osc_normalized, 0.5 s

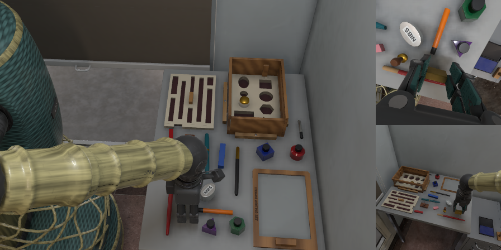R 573 -278 54, 0 0 -100, -2 -100 0, 43. Camera 592 -820 1074, -2 62 -78, 100 1 -1

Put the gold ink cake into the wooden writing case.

[0.184, 0.342, 0.282, -0.003, 0.032, 0.442, 0.41]
